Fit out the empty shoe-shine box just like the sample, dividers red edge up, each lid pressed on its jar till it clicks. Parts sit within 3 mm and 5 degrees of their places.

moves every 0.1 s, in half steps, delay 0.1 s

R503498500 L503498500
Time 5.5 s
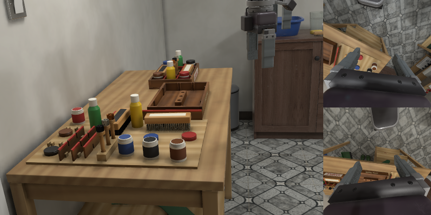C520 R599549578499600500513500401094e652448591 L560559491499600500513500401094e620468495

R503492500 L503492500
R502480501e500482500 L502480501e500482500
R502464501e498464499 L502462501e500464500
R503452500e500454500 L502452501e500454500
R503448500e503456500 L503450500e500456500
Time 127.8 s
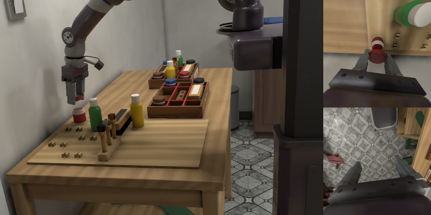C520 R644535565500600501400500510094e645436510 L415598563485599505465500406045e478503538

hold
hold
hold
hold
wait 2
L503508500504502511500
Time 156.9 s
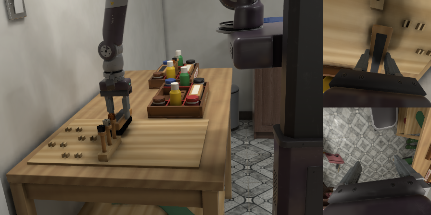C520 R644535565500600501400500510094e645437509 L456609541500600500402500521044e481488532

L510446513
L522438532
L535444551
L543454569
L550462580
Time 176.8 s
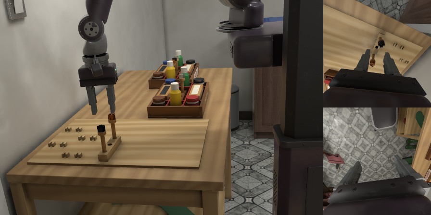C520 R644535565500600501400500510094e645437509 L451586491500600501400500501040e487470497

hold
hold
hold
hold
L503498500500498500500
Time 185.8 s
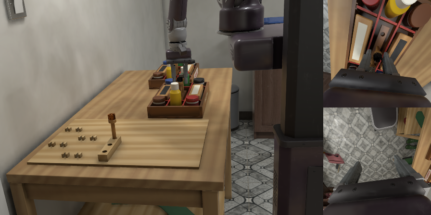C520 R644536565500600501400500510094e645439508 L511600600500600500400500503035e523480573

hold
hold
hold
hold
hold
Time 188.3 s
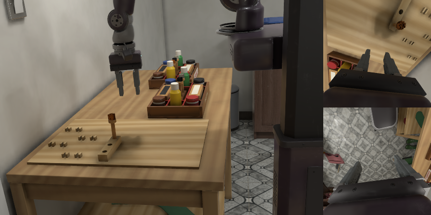C520 R644535565500600501400500510094e645439508 L466586528500600501400500500041e495465523

L449500409
L460500426
L472500447
L485498471
L497498492
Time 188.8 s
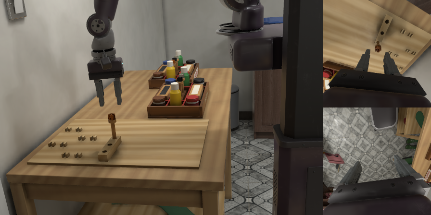C520 R644535565500600501400500510094e645439508 L454586509500600501400500499041e490469509

hold
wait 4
L502498501
hold
hold
hold
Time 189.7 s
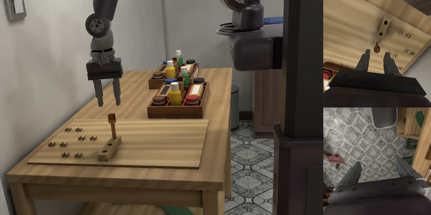C520 R644535565500600501400500510094e645439508 L454586509500600500400500499041e489469509

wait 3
L503522503
L503546503
L503554503
L502546501
L502536501
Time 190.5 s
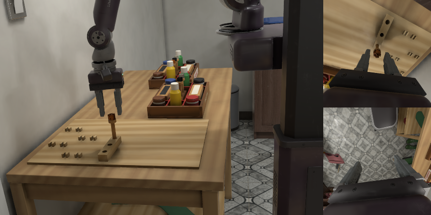C520 R644535565500600501400500510094e645439508 L454595509500600500400500499041e486475509

L503524500
L503512500
hold
L502498501
L502498501500500500460
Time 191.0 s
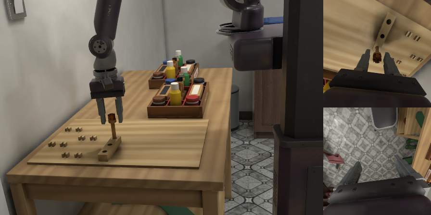C520 R644535565500600501400500510094e645439508 L454600509500600500400500499041e483480509

hold
hold
hold
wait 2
L503464500
L503432503
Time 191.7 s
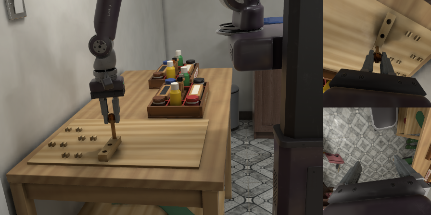C520 R644535565500600501400500510094e645439508 L454600509500600500400500499023e483480509

L508418509
L517424520
L530438542498498499500
L543456563
L553468580
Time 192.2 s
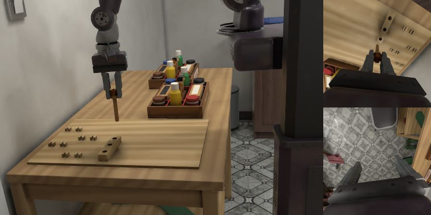C520 R644535565500600501400500510094e645439508 L459581515499600499400499498023e493465512

L559474588
L562476590501498498500
L564476592
L562476593
L561476592
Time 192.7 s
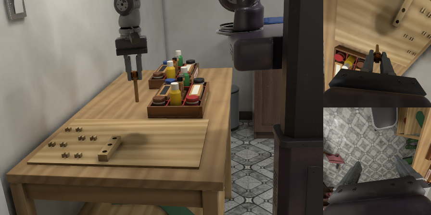C520 R644535565500600501400500510094e645439508 L474575538499600499400499497023e504457526

Re500502500 L562476590501498498500e539478550
L563476589
L562476590
L562478590
L559488588503498500500
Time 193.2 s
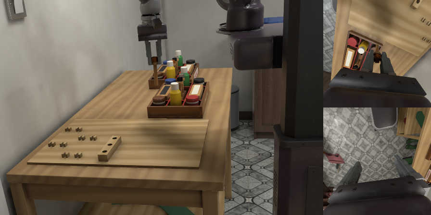C520 R644535565500600501400500510094e645439508 L490569562499600499400499496023e515452539

L556502582
L549530571
L541556559
L535574551501498498500
L532580546
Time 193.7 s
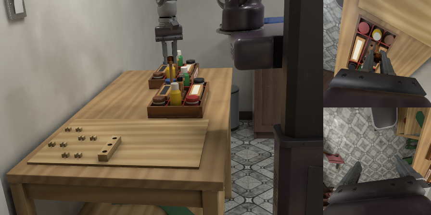C520 R644535565500600501400500509094e645439508 L502574580499600499400499495023e522456552

L525566535
L519546524
L512524510
hold
L501498498
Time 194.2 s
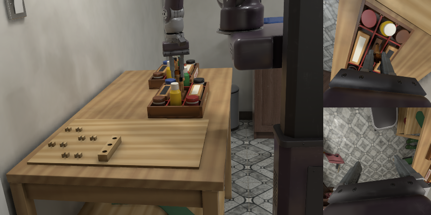C520 R644536566500600501400500510094e645439508 L508590588500600499400500494023e521469564

hold
hold
hold
hold
hold
L500498497
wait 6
L503508497
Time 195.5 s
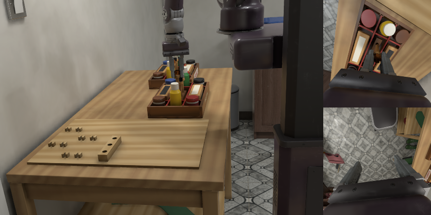C520 R644536565500600501400500510094e645439508 L508590588500600500400500494023e521469564

L503518497
L503518500
L501514498
L501512498
L503510497
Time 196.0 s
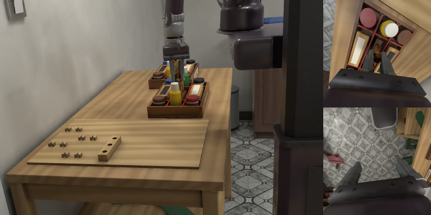C520 R644536565500600501400500510094e645439508 L508594588500600500400500494023e521472566

hold
L501500498
hold
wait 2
L500510497
L500520497
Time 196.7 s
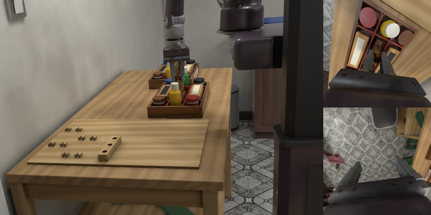C520 R644536565500600501400500510094e645439508 L508595588500600500400500494023e520473566

L501522498
L501516498
L501506498
L503500497500500500512
hold
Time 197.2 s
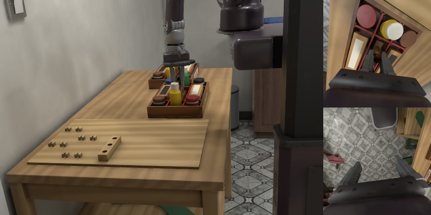C520 R644536565500600501400500510094e645439508 L508600588500600500400500494023e519477568

hold
hold
hold
hold
hold
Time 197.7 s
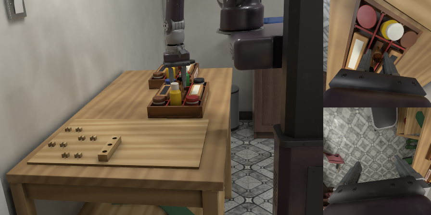C520 R644536565500600501400500510094e645439508 L508600588500600499400500494035e519477568

hold
hold
hold
L503468497
L504438493502500501540
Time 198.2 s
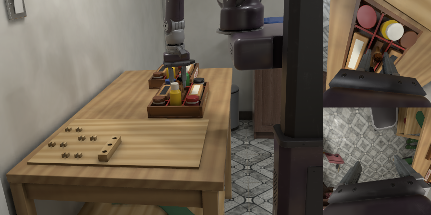C520 R644536565500600501400500510094e645439508 L508600588500600499400500494035e519477568

L513422479502500501540
L523420461500500500540
L533426444498500499527
L540432432
L541438427
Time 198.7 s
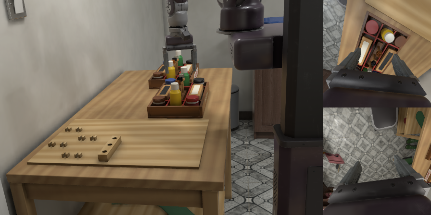C520 R644536565500600501400500510094e645439508 L512582581500600500400500494094e525460557

L540444432
L533456444
L524470460
L513484479
hold
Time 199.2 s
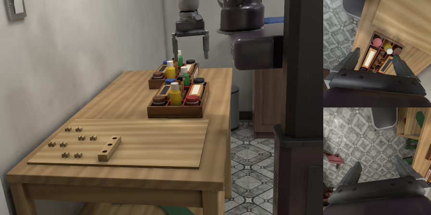C520 R644535565500600501400500510094e645439508 L521569565500600500400500494094e533447543

L501498498500500500500
hold
hold
hold
hold
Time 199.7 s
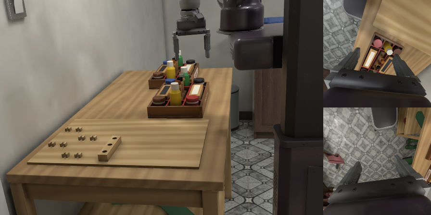C520 R644536565500600501400500510094e645439508 L521569565500600500400500494094e534447542

hold
hold
hold
hold
hold
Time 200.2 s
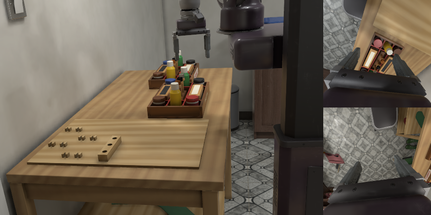C520 R644535565500600501400500510094e645439508 L521569565500600500400500494094e534447542

done
